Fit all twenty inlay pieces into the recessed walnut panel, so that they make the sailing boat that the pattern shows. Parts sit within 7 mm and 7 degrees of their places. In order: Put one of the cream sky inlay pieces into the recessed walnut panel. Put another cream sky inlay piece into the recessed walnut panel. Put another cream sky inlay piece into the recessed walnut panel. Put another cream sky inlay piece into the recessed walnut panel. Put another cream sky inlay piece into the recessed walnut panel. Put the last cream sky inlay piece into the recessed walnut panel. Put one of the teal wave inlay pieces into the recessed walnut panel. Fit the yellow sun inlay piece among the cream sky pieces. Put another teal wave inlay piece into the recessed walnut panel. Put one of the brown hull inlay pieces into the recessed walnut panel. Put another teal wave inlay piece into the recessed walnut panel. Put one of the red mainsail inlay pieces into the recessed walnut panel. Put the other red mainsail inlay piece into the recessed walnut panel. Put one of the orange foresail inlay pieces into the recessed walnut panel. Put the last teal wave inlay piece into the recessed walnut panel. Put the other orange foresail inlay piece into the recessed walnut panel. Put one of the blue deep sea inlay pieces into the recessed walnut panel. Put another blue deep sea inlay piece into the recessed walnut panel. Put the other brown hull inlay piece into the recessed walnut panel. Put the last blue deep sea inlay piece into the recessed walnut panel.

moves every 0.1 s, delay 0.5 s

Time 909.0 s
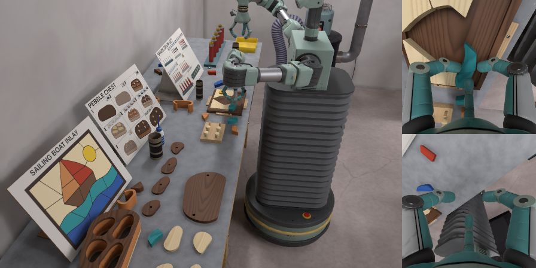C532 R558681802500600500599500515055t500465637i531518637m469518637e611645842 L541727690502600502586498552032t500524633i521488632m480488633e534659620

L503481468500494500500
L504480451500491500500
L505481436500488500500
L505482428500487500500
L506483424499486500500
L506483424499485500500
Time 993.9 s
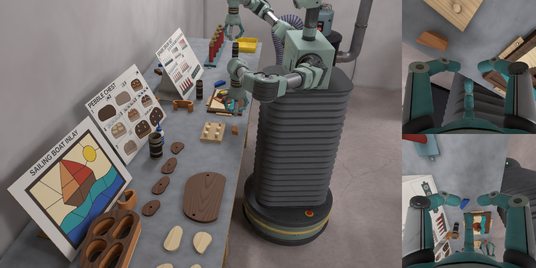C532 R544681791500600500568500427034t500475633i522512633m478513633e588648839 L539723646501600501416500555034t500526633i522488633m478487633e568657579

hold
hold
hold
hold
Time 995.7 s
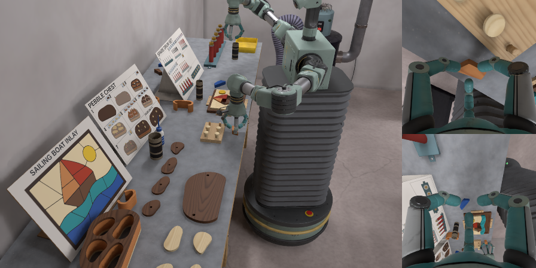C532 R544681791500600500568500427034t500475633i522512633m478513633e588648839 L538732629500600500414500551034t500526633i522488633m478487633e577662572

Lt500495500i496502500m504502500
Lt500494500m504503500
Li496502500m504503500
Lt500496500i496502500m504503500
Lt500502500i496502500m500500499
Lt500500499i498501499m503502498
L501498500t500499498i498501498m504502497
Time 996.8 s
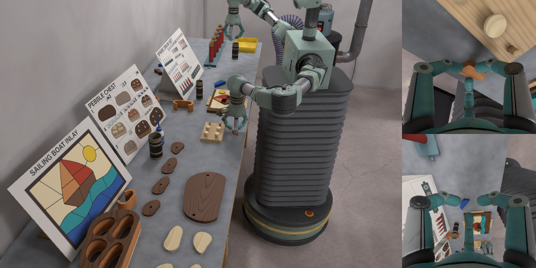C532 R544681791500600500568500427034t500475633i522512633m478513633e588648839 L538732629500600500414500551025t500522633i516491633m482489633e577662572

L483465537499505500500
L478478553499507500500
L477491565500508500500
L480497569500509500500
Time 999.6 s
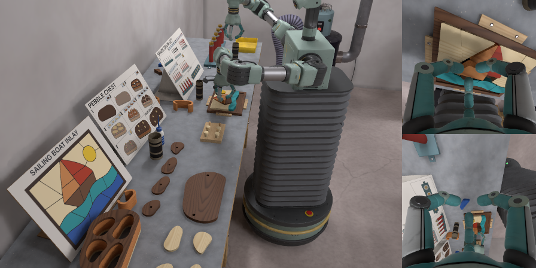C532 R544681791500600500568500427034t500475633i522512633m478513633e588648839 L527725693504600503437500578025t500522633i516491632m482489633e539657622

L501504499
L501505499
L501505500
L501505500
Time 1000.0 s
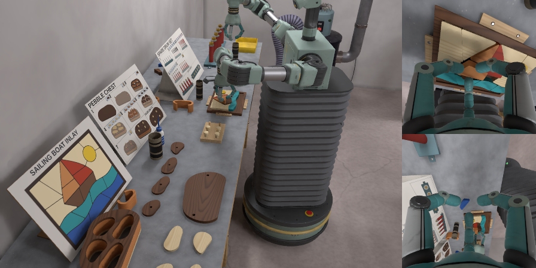C532 R544681791500600500568500427034t500475633i522512633m478513633e588648839 L527726692504600503437500578025t500522633i516491632m482489633e539658622

L500504500
L500504499
L500502499
hold
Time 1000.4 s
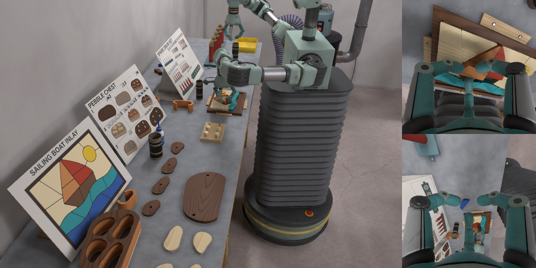C532 R544681791500600500568500427034t500475633i522512633m478513633e588648839 L527728693504600503437500578025t500522633i516491632m482489633e538659622

hold
hold
hold
Lt500499500m502502499
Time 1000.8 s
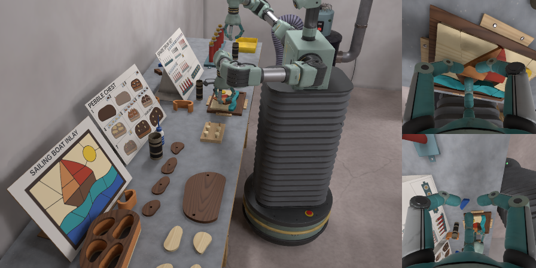C532 R544681791500600500568500427034t500475633i522512633m478513633e588648839 L527729693504600503437500578025t500522633i516491633m482489633e538660622

Lt500499500i499500500m501500500
Lt500502500i501499500m499499500
Lt500503500i503498500m497498500
Lt500504500
Lt500502500i503499500
hold
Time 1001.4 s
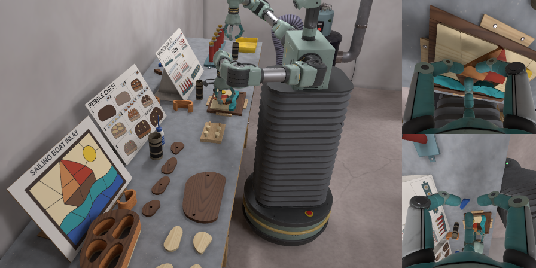C532 R544681791500600500568500427034t500475633i522512633m478513633e588648839 L527729693504600503437500578025t500522633i516491633m482489633e538660622

hold
L501498499
L501496499
L501493499i501499500
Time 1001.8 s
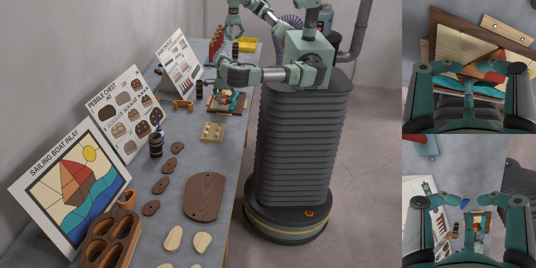C532 R544681791500600500568500427034t500475633i522512633m478513633e588648839 L527729693504600503437500578031t500525633i519489633m480488633e538660622

L501490499
L502491499t500499500
hold
hold
hold
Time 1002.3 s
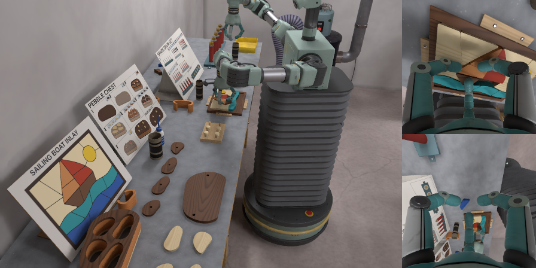C532 R544681791500600500568500427034t500475633i522512633m478513633e588648839 L527729693504600503437500578033t500525633i520489633m479487633e538660622

R499504495500498500500t500496500i503502500m497502500 L502493494
R497511490500495500500i504503500 L504487486
R493523481500491500500i503502500 L508478470
R489533473500488501500 L511472456
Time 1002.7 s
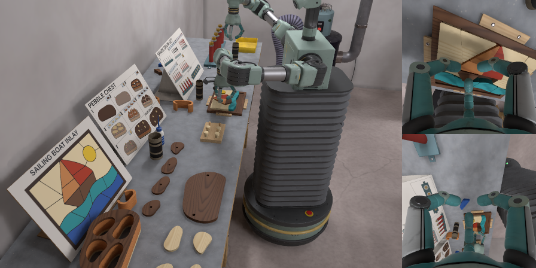C532 R544681791500600500568500427034t500475633i522512633m478513633e588648839 L527727693504600503437500578033t500524633i521488633m479487633e538658622

R486543466500485500500m499500500 L514466443499500500500
R484548462500484500500 L516464436499500501500
R483550461500483500500e465518483 L518463433
R483551461500483501500e464517479 L518463433499500501500
R483549462500483501500e465518478 L518463434498500501500
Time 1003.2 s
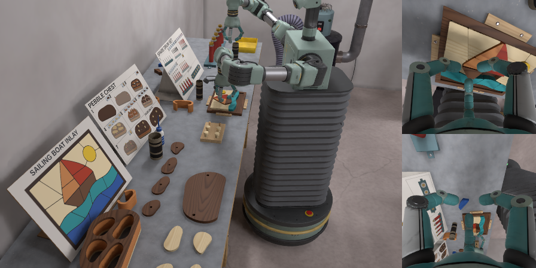C532 R542686788500600500574500432041t500471632i525514633m476514633e584650838 L528722686504600503437500578033t500524633i521488633m479487633e542654613

R484547464500483501500e465522475 L518463434
R486541469499485501500e472521479 L517463433498500500500
R489533474499488501500e477519481 L517463433498500501500
R493523482499492501500e485513487 L517464435
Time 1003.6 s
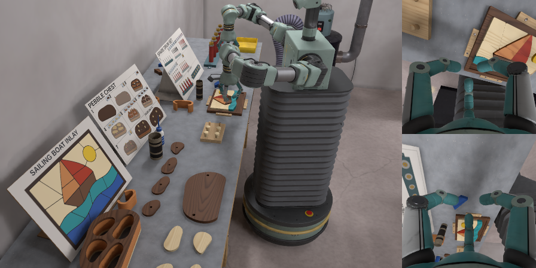C532 R536704774501600500586500448042t500471632i525514633m475514633e571656832 L534709664502600503437499578033t500524633i521488633m479487633e557646593

R496514489500495500500 L516465439
R499507495 L514470447
L511475457
L508482470
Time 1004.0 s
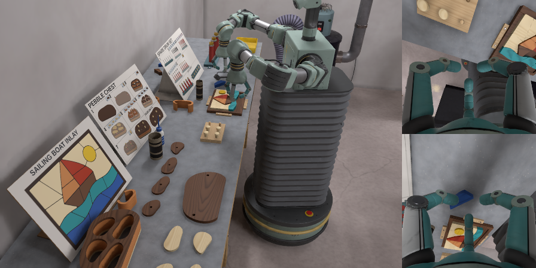C532 R530721762500600500594500467042t500471633i525514633m475514633e561664824 L539696639501600501437499578033t500524633i521488633m479487633e577641576

R500499501 L505488481
L503493491
hold
hold
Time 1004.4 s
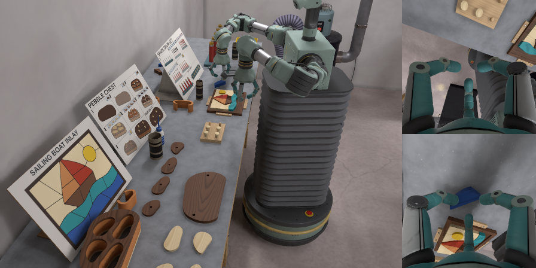C532 R528726758500600500596500472042t500471633i525514633m475514633e558666821 L545685618500600501437499578033t500524633i521488633m479487633e594641568

hold
hold
hold
R501499501
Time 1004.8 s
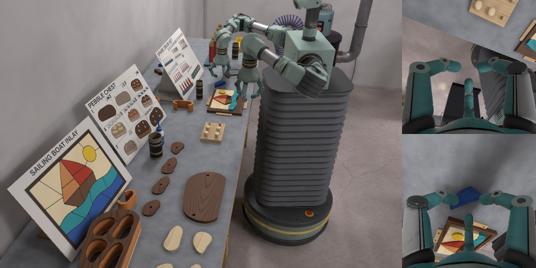C532 R528726758500600500596500472042t500471633i525514633m475514633e558666821 L546681611500600500437500578033t500524633i521488633m479487633e597641566

R501499502
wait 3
R501501501
R501504500
R501508500500499501500
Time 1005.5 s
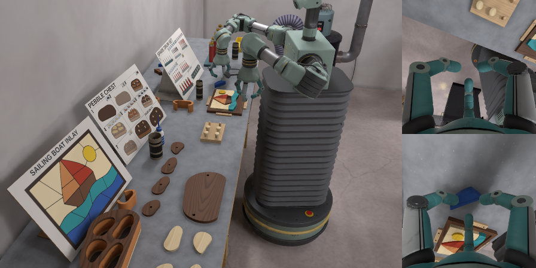C532 R528726758500600500596500472042t500471633i525514633m475514633e558666821 L546681611500600500437500578033t500524633i521488633m479487633e597641566

R500510500
R500511500
R501511501
R501509501
R501506501
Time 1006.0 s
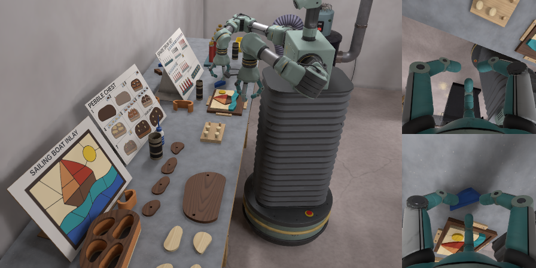C532 R528727758500600500596500472042t500471633i525514633m475514633e558666821 L546681611500600500437500578033t500524633i521488633m479487633e597641566

hold
hold
hold
Rt500505500i496498500m504498500
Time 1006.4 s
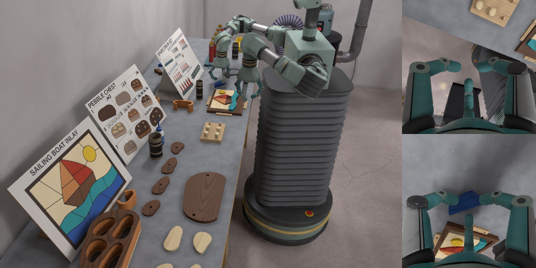C532 R528732758500600500596500473042t500471633i525514633m475514633e558669822 L546681611500600500437500578033t500524633i521488633m479487633e597641566

Rt500506500m505497500
Ri495497500m505497500
Rt500503500i495497500m505497500
Rt500498500i495497500m501500499
Rt500500499i497499498m504498498
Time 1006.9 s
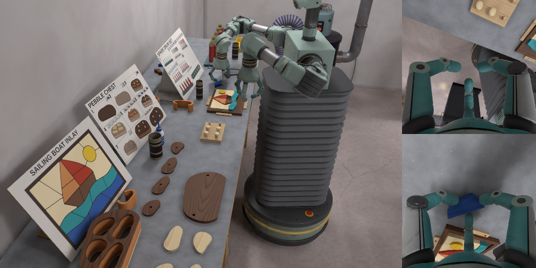C532 R527733758499600500596501473041t500471632i525514633m475514633e558669822 L546681611500600500437500578033t500524633i521488633m479487633e597641566

R501498500t500501498m504498497 L501498501
R501491500t500504498i499499498m504497498
R502481498500499500500t500503499
R506467487500495500500
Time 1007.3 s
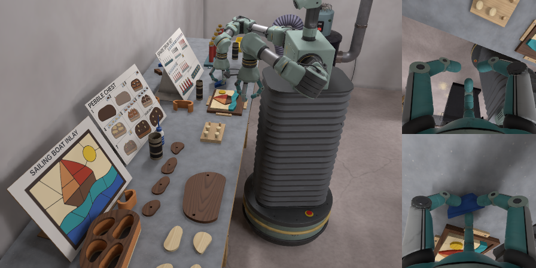C532 R527733758499600500596501473032t500476633i521512634m479512634e558669822 L546681611500600500437500578033t500524633i521488633m479487633e597641566

R511459473500490500500m504496498
R518466453500483500500m503496498
R525480438500478499500
R529493428500475499500
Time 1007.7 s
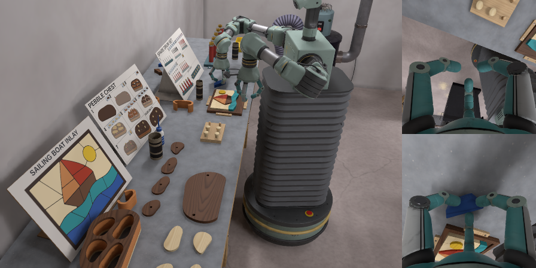C532 R527731758499600500596501473031t500475632i519511632m480513633e558668821 L546681611500600500437500578033t500524633i521488633m479487633e597641567

R529497425500474499500
R529499427500474500500
R528500431499475500500
R525505442499478500500
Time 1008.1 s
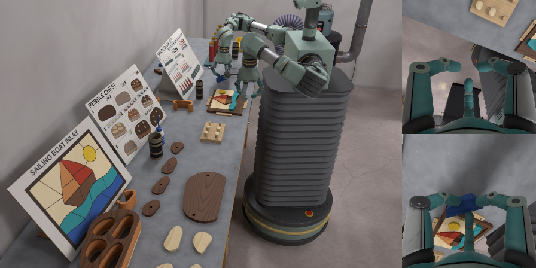C532 R532720747499600500599501487031t500475633i519510632m480512633e550661812 L546681611500600500437500578033t500524633i521488633m479487633e597641567

R520510454499483500500
R514511469499488500500
R508509481499493500500
R504505491i499500501m503495498
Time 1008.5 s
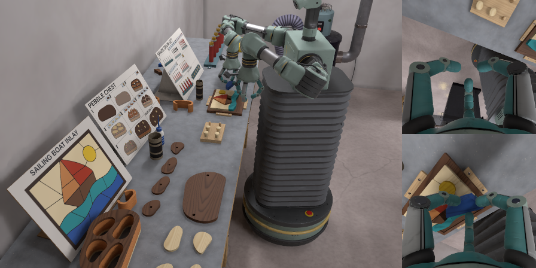C532 R543719717500600501597500524031t500475633i519510632m479512633e537660786 L546681611500600500437500578033t500524633i521488633m479487633e597641567

hold
hold
Ri498499498m504496497
hold
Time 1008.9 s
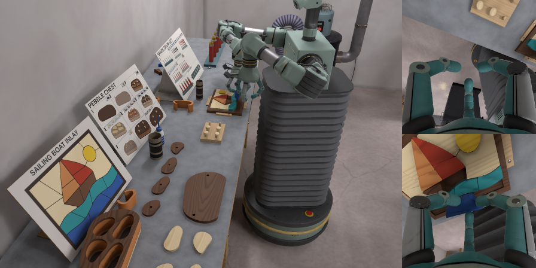C532 R548722704500600500592500539031t500475633i519510632m479512633e533662771 L546681611500600500437500578033t500524633i521488633m479487633e597641567

R501499502500499500500
R502499502500498500500
R502500502500496500500
R502502502500495500500i499500500m504496498
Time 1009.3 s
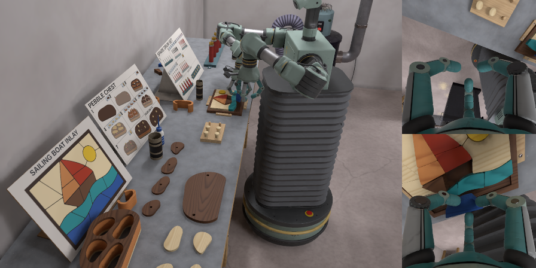C532 R548723702500600500591500541031t500475633i519511633m479512633e533662770 L546681611500600500437500578033t500524633i521488633m479487633e597641567

R502504503500495500500
R502505502
R502505502500498500500
R501506501
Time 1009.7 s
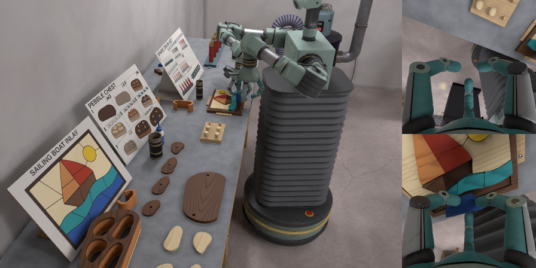C532 R549723702500600500590500543031t500475633i519510632m479512633e533662771 L546681611500600500437500578033t500524633i521488633m479487633e597641567

R501506501
R501507501
R501506501
R500504501
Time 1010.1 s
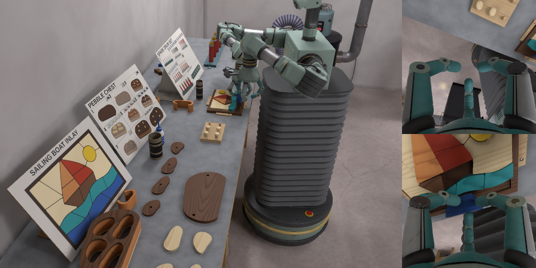C532 R549725703500600500588500547031t500475633i519510632m479512634e533663771 L546681611500600500437500578033t500524633i521488633m479487633e597641567

R499501501
hold
hold
hold
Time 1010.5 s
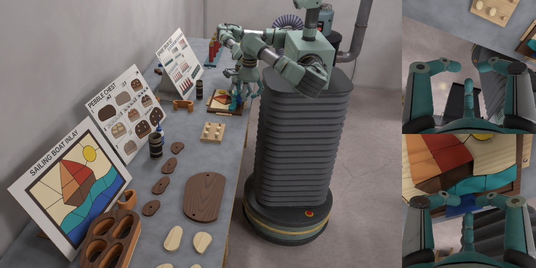C532 R549728703500600500588500547031t500475633i519510632m479512634e533665771 L546681611500600500437500578033t500524633i521488633m479487633e597641567

R501499502498500499500
R500499502497500499500
hold
R501500501
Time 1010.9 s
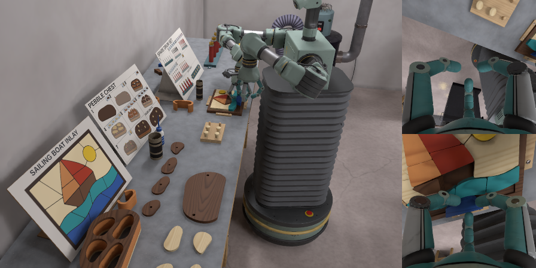C532 R549729703500600500588500547031t500475633i519510632m479512634e533666771 L546681611500600500437500578033t500524633i521488633m479487633e597641567

R502501501
R502503501
hold
R501502501
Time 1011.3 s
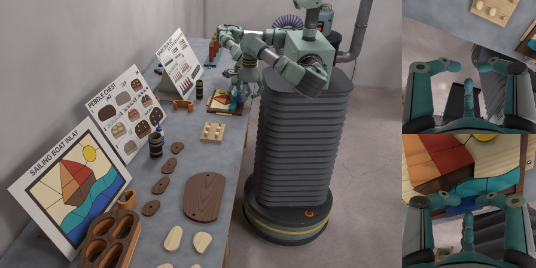C532 R548729703501600498588500547031t500475633i519510632m479512634e533666773 L546681611500600500437500578033t500524633i521488633m479487633e597641567

hold
hold
hold
Ri500499500m503497498
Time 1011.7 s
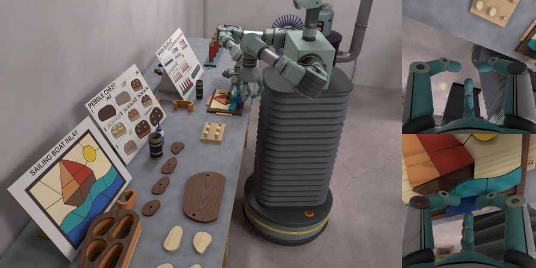C532 R549730703501600498588500547031t500475633i519510632m479512634e533667773 L546681611500600500437500578033t500524633i521488633m479487633e597641567

Rt500501499m501499499
Rt500499500i501500500m499500500
Rt500497500i502502500m498501500
Rt500496500i503502500m497502500
Rt500498500i504503500
Rt500501500m499501499
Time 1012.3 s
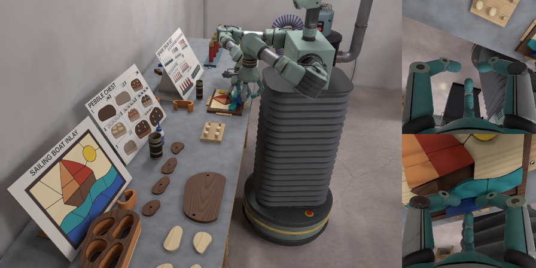C532 R548730703501600498588500547031t500475633i519510632m479512634e533668773 L546681611500600500437500578033t500524633i521488633m479487633e597641567

Rt500501500
Rt500501500
R502497501
R502494501
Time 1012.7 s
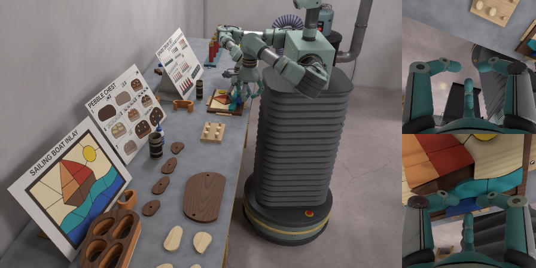C532 R548730703501600498588500547037t500471633i522512632m477514634e533668773 L546681611500600500437500578033t500524633i521488633m479487633e597641567

R501491501
R501491501
R501493501
hold
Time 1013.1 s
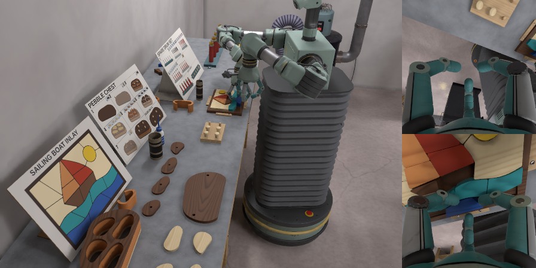C532 R549730703501600498588500547038t500473633i523513632m477514633e533668773 L546681611500600500437500578033t500524633i521488633m479487633e597641567

hold
hold
hold
R501495501e500497501 L501495501e499494501
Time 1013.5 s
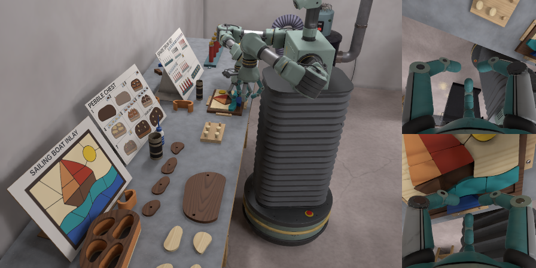C532 R549728703501600498588500547038t500473633i524513632m477514633e533666773 L546681611500600500437500578033t500524633i521488633m479487633e597641567

R501488501e500490501 L501488501e499488501
R501479501e500482501 L501479501e499480501
R501472501e500475500 L502471501e498475501
R501469501e500472500 L502468501e498472501
R501470501e500472500 L501469502e498472501
R501473501e500475500 L501473502e498474501
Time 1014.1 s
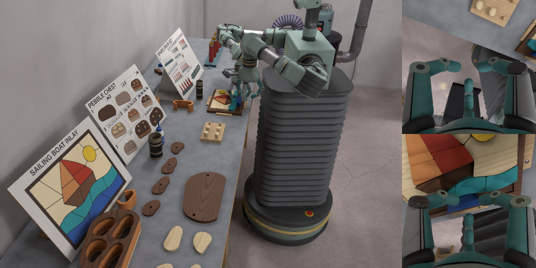C532 R549726703501600498588500547038t500473633i524513632m477514633e533664773 L546679611500600500437500578033t500524633i521488633m479487633e597639567

R501475501e500477500 L501475501e498476501
R501475501e500477500 L501475501e498476501
R501475501e500476500 L501475501e498476501
R502477501e500477500 L502476501e498476500
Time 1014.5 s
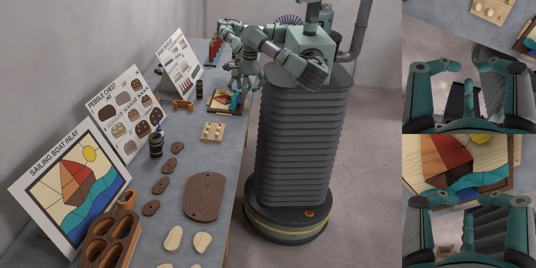C532 R549717703501600498588500547038t500473633i524513632m477514633e533654773 L546670611500600500437500578033t500524633i521488633m479487633e597630567

R502477501e500478500 L502476501e498476500
R502480501e500480500 L502480501e498477499
R501487501e500485499 L501486501
Re500493499 L501494501
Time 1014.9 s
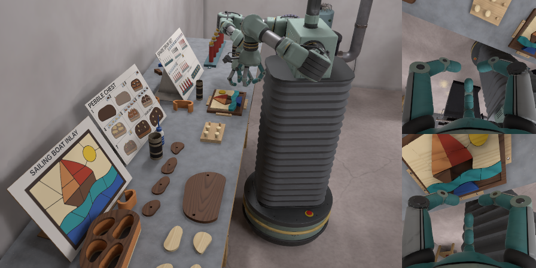C532 R548708703501600498588500547038t500473633i524513632m477514633e533646773 L546661611500600500437500578033t500524633i521488633m479487633e597621567

R501499501
hold
hold
hold
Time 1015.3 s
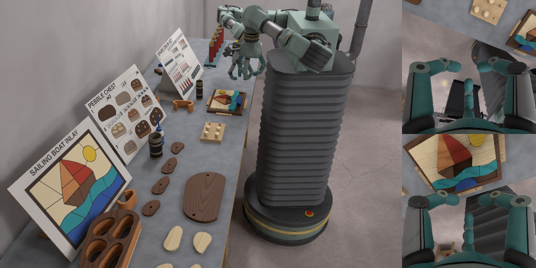C532 R549700703501600498588500547038t500473633i524513632m477514633e533638773 L546654611500600500437500578033t500524633i521488633m479487633e597613567

B500500501
B500499505
B499497512
B499496520
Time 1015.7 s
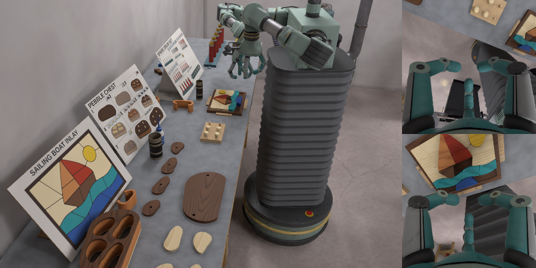C532 R549700703501600498588500547038t500473633i524513632m477514633e533638773 L546653611500600500437500578033t500524633i521488633m479487633e597613566

B498494527
L502498502 B498492535
B497490543
B497489550
B496488555
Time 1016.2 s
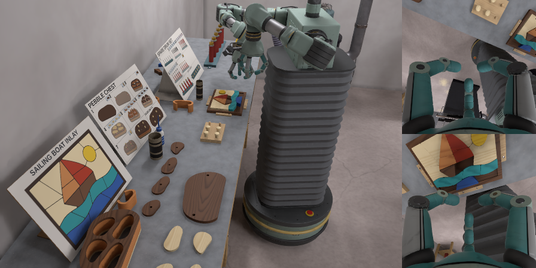C532 R549700700501600498586500551038t500473633i524513632m477514633e531638770 L551653609500600500434500575033t500524633i521488633m479487633e602613566

B496486561
B496485567
B496484572
B496483575
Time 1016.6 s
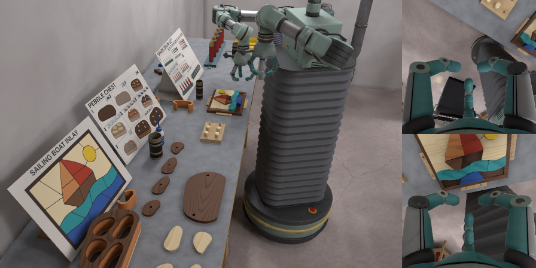C532 R551700695502600498580500561038t500473633i524513632m477514633e525638761 L563653604500600500426500567033t500524633i521488633m479487633e620613567

B496482578
B496482581
B495481583
B495481584
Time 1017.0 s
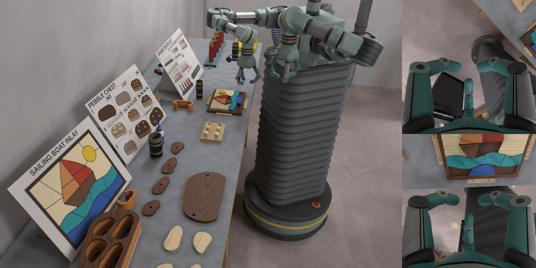C532 R556700685502600498566500575038t500473633i524513632m477514633e517638745 L585653598500600500414500551033t500524633i521488633m479487633e649613574

B495481584
B496481583
B496482582
B496482580
